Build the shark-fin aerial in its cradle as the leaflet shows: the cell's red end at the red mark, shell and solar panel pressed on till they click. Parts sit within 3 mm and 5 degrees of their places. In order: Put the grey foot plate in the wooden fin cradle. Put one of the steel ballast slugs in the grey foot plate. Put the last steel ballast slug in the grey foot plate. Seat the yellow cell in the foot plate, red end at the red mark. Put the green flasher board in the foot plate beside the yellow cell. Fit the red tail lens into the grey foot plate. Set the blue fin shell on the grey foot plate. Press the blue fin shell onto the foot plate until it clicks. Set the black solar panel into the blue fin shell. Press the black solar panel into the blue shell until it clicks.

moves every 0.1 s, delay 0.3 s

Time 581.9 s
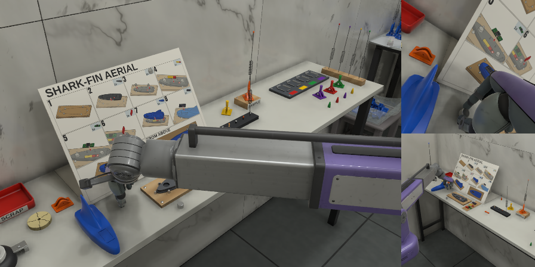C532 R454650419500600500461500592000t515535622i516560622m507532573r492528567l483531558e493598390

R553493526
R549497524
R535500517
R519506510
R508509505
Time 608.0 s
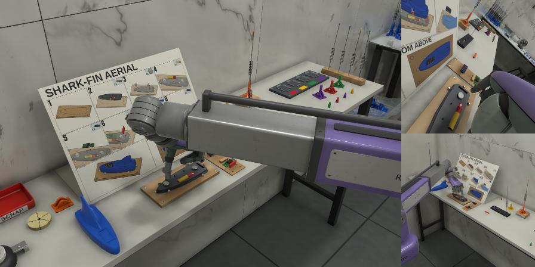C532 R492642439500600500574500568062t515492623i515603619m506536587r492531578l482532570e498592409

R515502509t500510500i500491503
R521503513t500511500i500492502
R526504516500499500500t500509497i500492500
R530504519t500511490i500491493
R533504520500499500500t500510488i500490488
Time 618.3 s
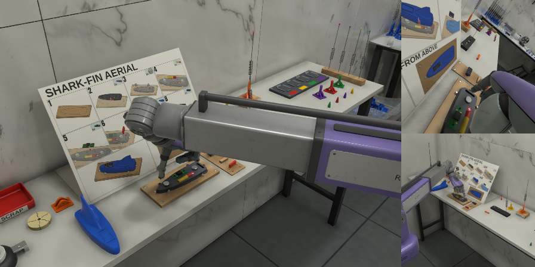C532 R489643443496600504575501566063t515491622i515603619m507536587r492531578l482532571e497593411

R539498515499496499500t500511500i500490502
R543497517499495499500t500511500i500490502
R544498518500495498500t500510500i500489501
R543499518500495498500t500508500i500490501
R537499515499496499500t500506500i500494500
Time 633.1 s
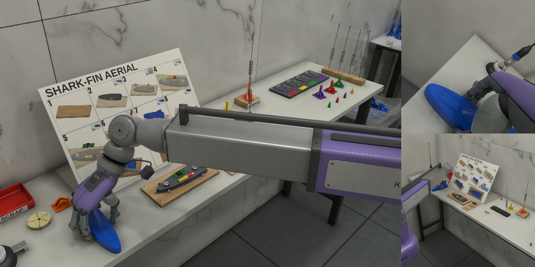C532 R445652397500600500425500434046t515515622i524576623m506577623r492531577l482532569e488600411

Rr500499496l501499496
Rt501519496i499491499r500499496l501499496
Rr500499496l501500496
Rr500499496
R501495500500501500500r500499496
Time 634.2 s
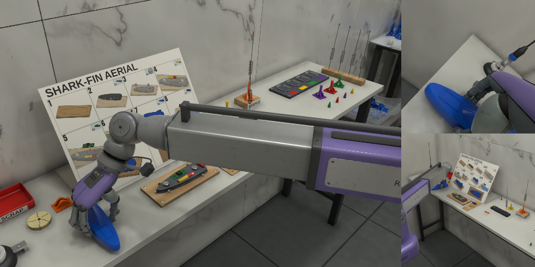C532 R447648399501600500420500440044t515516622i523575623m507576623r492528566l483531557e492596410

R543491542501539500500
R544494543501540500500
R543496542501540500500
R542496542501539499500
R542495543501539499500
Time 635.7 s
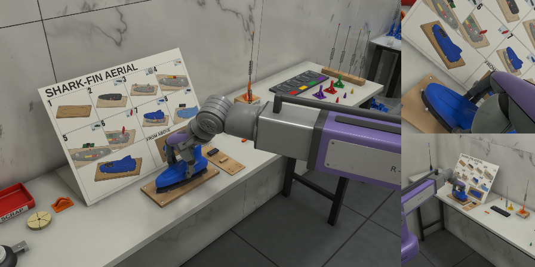C532 R489645441501600500432501574045t515515622i523575623m507576623r492528564l483531557e532594412

R501501501
R502502501
R502502500
R501502500
R501503500
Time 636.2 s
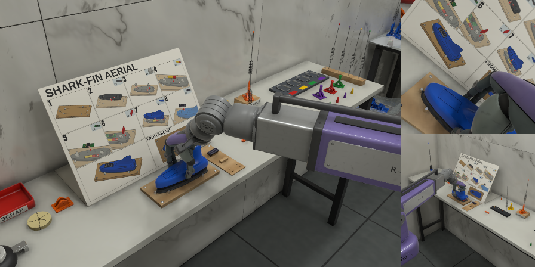C532 R489645441502600501432501574045t515515622i523575623m507576623r492528564l483531557e532594412

R501504500
R501504500
R501504500
R501503500
R501502500
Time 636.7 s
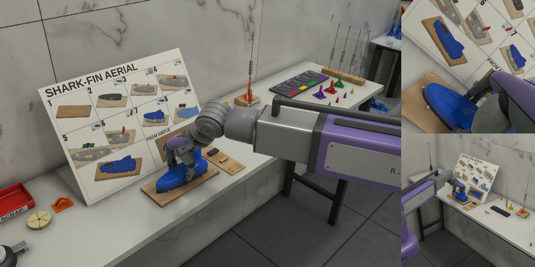C532 R489647441502600501432501574045t515515622i523575623m507576623r492528564l483531557e532596412

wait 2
Rt501515497i500493499m499491498
Rt500505500i500498500m500497500r500500499
Rt500499500i500501500m500501500r500500501
Rr499500500
Ri500501500m500501500r500500499
Rt500499500m500501500r500500499
Rt500497500i500503500m500503500
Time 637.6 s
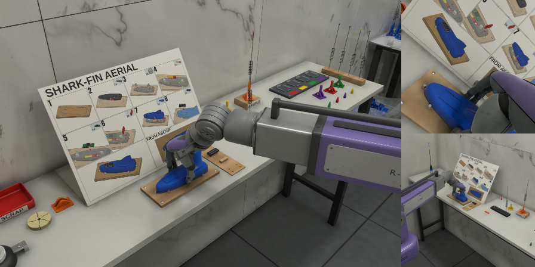C532 R489649441502600501432501574049t515514622i524577623m506578623r492528565l483531557e532597412

Rt500494500i500507500m500506500r500500503l500499503
Rt500496500i500506500l499500505
Rt500500499r499502509l499501510
R501498501t500502500
R501494501r499501505l500501504
R501490500r500501503l500501502
R501486499t500501500r500501503l500501502
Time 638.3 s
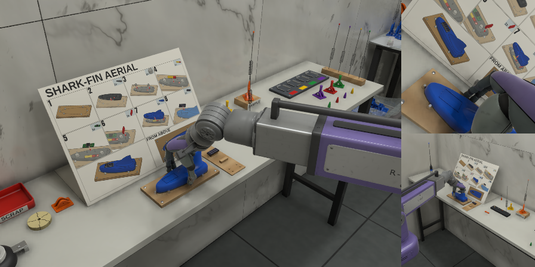C532 R489649441502600501432501574059t515509622i524584623m506584623r492529572l482531564e532597412

R501485499
R501486498499500501500l500500504
R501489497499501503500
R502493498l500500501
R502497500499500501500l500500501
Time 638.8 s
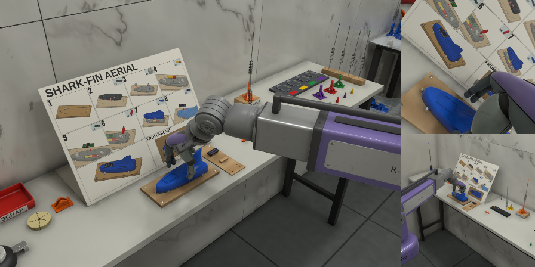C532 R489643441502600501432501574058t515511622i524584623m506584623r492531577l482532568e532592412

hold
Rt500502500i500498500m500498500
R501499500t500505500i500495500m500495500
Rt500508500i500491500m500491500
Rt500510500i500490500m500489500
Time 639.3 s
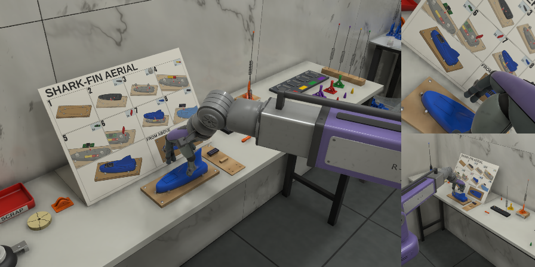C532 R489641440500600500433500574057t515511622i524584623m506584623r492531578l482532570e533591411

Rt500508500i500489500m500489500
Rt500506500i500489500m500492500
Rt500504500i500495500m500494500
Rt500505500i500496500m500496500
Rm500497500
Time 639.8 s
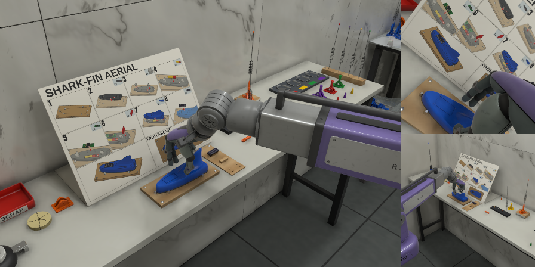C532 R489641440500600500433500574033t515522622i524571623m506571623r492531578l482532570e533591411

Rt500505500
Rt500503499i500498499m500497499
Rt501509497i499495499m500495498r500499497l501500498
Rt500501500i500501500m500501500r499500500l501500500
Rm500502501
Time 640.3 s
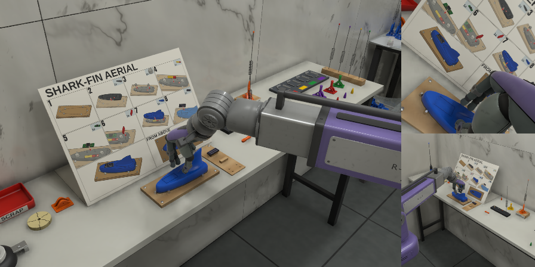C532 R489641440500600500433500574021t515528622i524565623m506565623r492531578l482532570e533591411

Rm500503501r500501501
Ri500501500
hold
hold
R501503500
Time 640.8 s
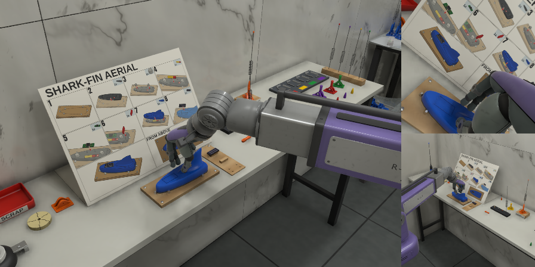C532 R489641440500600500433500574020t515530622i524565623m506565623r492532578l482532570e533591411

R501507500
R501509500
R501508500
R501506500
R501507500
R501509501
R501511501
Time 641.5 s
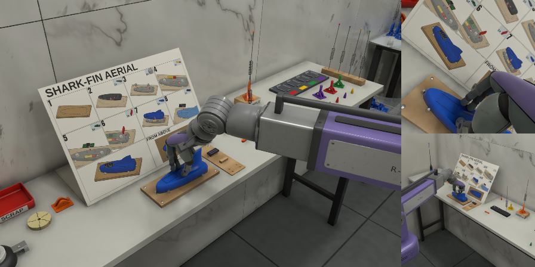C532 R489644440500600500433500574020t515530622i523565623m506565623r492532578l482532570e533594411

R501513501
R500514500t500506499i500498500m500497500r500499498l500500499
Rt501512497i499495499m500494499r500499496l501500497
R500513501t502517494i499492498m499491497l502499496
R500509501r500499496l502499496
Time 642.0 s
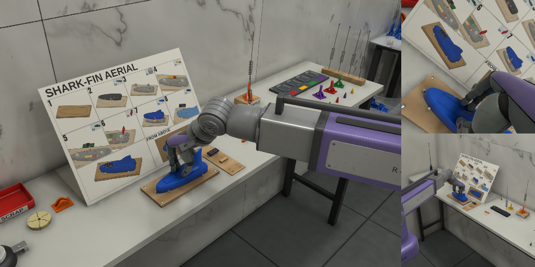C532 R489645440500600500433500574020t515530621i523565623m506566622r492532578l482532570e533595411

R501504500t501510497r500499496l502499496
R502498499t499489504i501506502m501505503r500501503l500500502
R501493500t498486505i501507502m501507504r500501503l499501504
R501489500m501508503
R501488500t499496501i500501500m500503501r499500502
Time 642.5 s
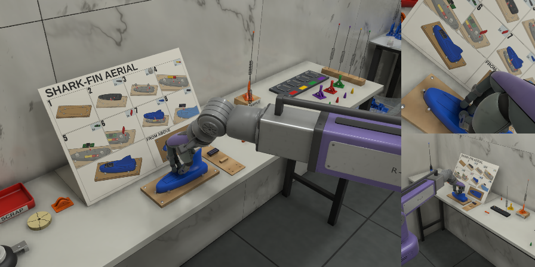C532 R489645440499600500433499574003t517541618i523560622m506559620r492530573l484531564e533594411

R501492500l500501502
R501496500t500502499m500499499r500500501l500501502
Rl500501502
hold
hold
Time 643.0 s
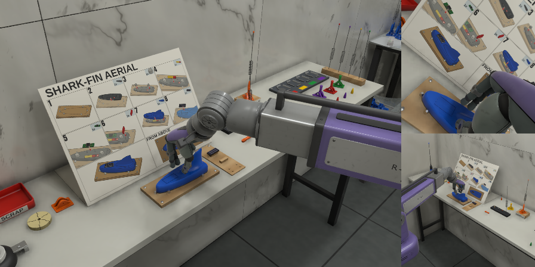C532 R489641440500600500433500574022t515529622i523565623m506566623r491531578l482532569e533591411

Rt500499500i500502500m500499500
Rt500491502i499512501m499493496
Rt500479502i496525499m498483488
Rt500469501i493532496m499478475
Rt500469498i494525495m501480471
Ri496515496m501489481
Rt500489498m501494491
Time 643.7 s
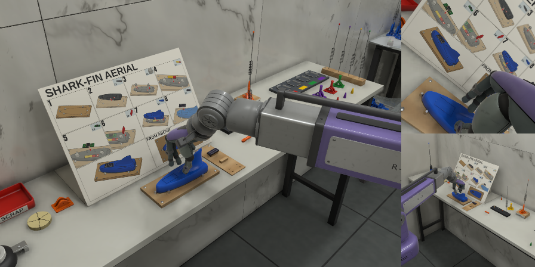C532 R489641440500600500433500574036t515517624i521583624m505553615r492531578l482532570e533591411

Rm500497494
hold
R504496501t500505500i499497501
R509490501t500509500i499493502
R519485503t500511500i499491503
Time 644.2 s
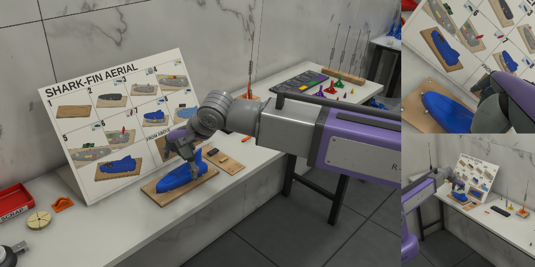C532 R489641440500600500433500574064t515490622i516603619m506536589r492531578l482532570e533591411

R531485506t500510499i500490502
R541488512t500510494i500490496
R544492518500499500500t500511487i500490491
R541496523t500509487i500490486
R534501526500498500500t501510489i501490487
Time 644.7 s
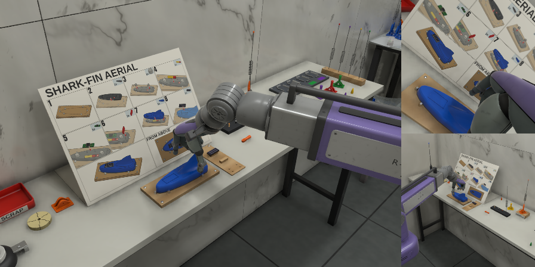C532 R498636442500600500433500574046t515503622i515592622m506536587r492531578l482532570e544587413

R523507530t502509494i502490492
R514514537t502510496i502490497
R504519540t501510498
R496523539501499500500t500504499i500495500
R492524532t500503499i500496499
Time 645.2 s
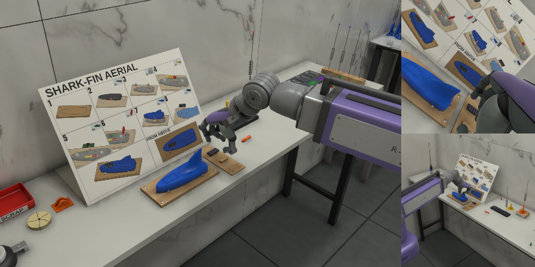C532 R515637455500600499431500572021t517519606i517576606m506536587r492531578l482532570e557588424

R493522520500499500500
R496518510t500502500
R499513504t500499500
R500507501501500500500t500501499i501496499m501499497r500499497l501499498
Rt500501500i500499500m500501500r500500499l500500501
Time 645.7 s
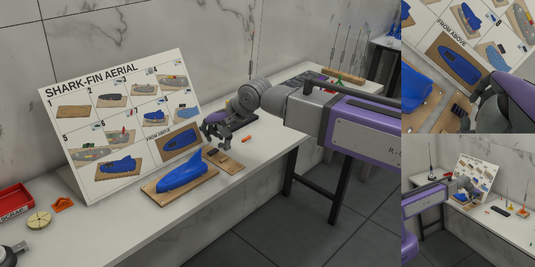C532 R512648470500600499430500571010t517526604i517569605m506536587r492531578l482532570e553598437

Rt500501500i500499500m500501500l500500501
Ri499501501m500501502
hold
hold
R501501500
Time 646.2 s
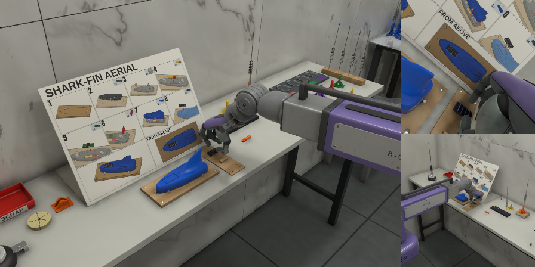C532 R512651471500600500430500571009t517528604i517567606m506536587r492531578l482532570e553599437

R501503500500501500500
R501504500
R501503500
R501503500
R501503500
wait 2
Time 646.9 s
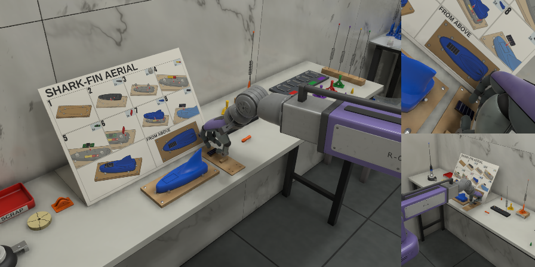C532 R512653471500600500430500572009t517528604i517568606m506536587r492531578l482532570e553601437

Rt500501500i500498499
Rt501505500i501495499
Ri501495499
Rt500504500i501495499
Ri501495499
Rt500502500i501495499
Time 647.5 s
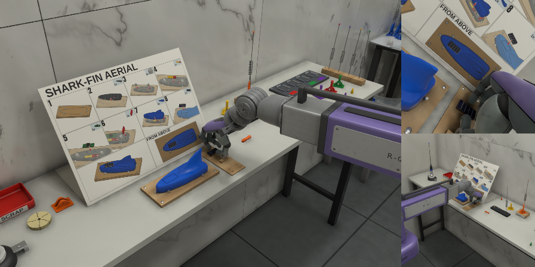C532 R512654471500600500430500572004t518531604i518564605m506536587r492531578l482532570e553602437

Rt500502500i500496499
Rt500501500i500498500
R500500500t500501499i500499499m500500499r500500499
Rt501503498i501497498m500498496r500499496l501499497
Rl502499496
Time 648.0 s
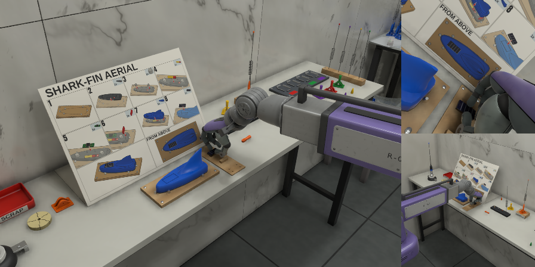C532 R512654471500600500430500572000t517533604i519558604m506536587r492531578l482532570e553601437

Rt500504498i500495498m500498496r500499496
R501500500t500503498i500495498m500498496r500499496l502500496
Rm500498496r500499496l501499496
Rm500499496r500499496l501499496
Rm500499496r500499496l501500497
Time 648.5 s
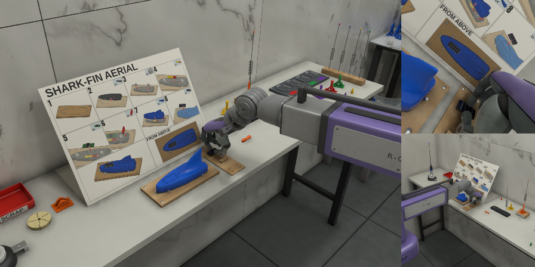C532 R512654471500600500430500572000t518535604i519559604m507534582r492530574l483531566e553601437

R501498500m500499496r500499496
R501495500
R500488499m500500497r500500496l500501498
R499479497
R495469491500501501500
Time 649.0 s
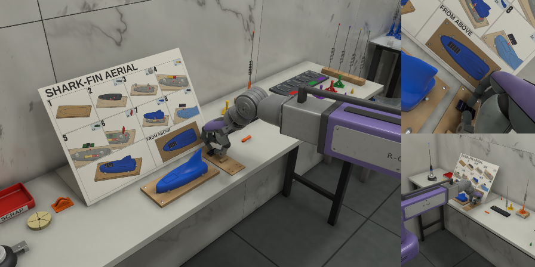C532 R512653471500600500430500572000t518535605i519559604m507532576r492529569l484531561e553601437

R489459482m500500498r500500497
R481457474499502501500
R475462468499502501500
R471478465499502501500
R471497463499502502500
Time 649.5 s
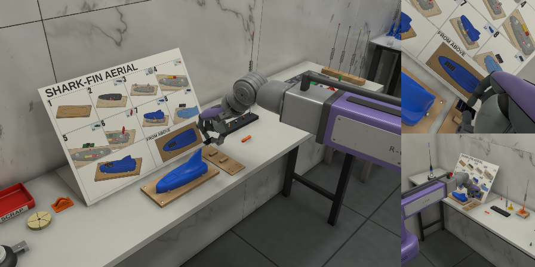C532 R507637464499600500431499573000t518535605i519559604m507532573r492529566l483531558e549588431

R469513461499502502500
R468521458499501502500
R469525460499501502500
R476525469499501502500
R485522480
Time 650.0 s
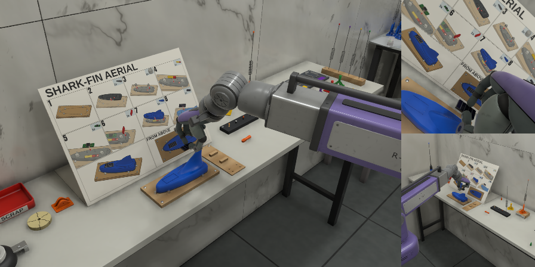C532 R491637444497600499434499575000t518535605i519559604m507532573r492529566l483531558e536588415

R494517491499501501500
R499509498
R501504500
hold
hold
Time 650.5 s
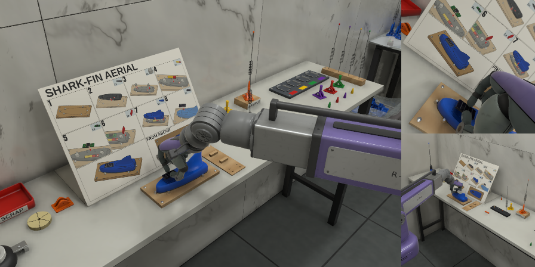C532 R483647435495600498436498576000t518535604i519559604m507532573r492529566l483531558e530596408

hold
R502499501500497500500
R502500501500495501500
R502501501500496501500t498502498i501494497
hold
R501501500
